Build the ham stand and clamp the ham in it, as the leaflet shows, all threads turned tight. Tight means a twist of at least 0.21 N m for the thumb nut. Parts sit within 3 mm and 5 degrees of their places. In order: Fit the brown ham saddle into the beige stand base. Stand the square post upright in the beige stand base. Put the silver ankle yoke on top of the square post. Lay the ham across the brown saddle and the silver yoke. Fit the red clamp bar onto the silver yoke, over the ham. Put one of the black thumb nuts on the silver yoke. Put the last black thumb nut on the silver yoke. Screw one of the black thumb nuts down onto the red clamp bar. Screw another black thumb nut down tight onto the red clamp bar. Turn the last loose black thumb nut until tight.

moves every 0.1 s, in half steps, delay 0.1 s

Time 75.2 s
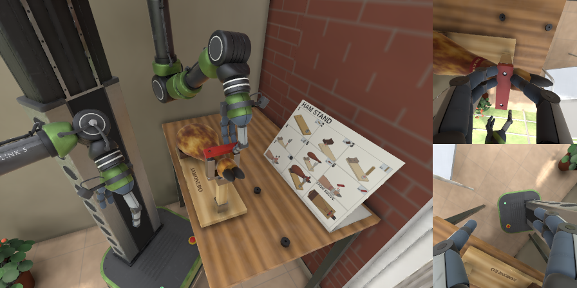C538 R434622336487598486414496551098t500442645i512557647m488557647e368555290 L510587363497600506534506406019t500518644i512481646m488481646e457574432

L500520502t500485495i500517493m500516494
Lt500487496i500515495m500514495
Lt500488496i500513495m500512495
Lt500489497i500511496m500511496
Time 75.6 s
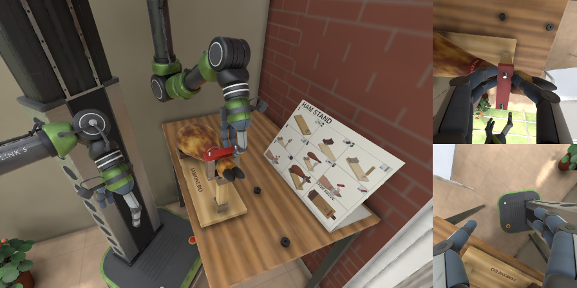C538 R434622336487598486414496551098t500442645i512557647m488557647e368555290 L510590363497600506534506406020t500519645i512481646m488481646e455574433

Lt500490497m500510496
Lt500491498i500510497m500509497
Lt500492498i500509497
Lt500494498i500507498m500507498
Lt500498499i500502499m500502499
Lt500501500i500499500m500499500
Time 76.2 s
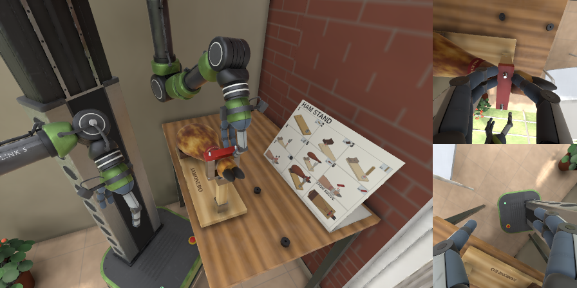C538 R434622336487598486414496551098t500442645i512557647m488557647e368555290 L510589363497600506534506406021t500520645i512481646m488481646e455574434

Lt500502500i500498500m500498500
L500500500t500503500i500497500m500497500
L500492500t500504500i500496500m500496500
L502480500t500508500i500492500m500492500
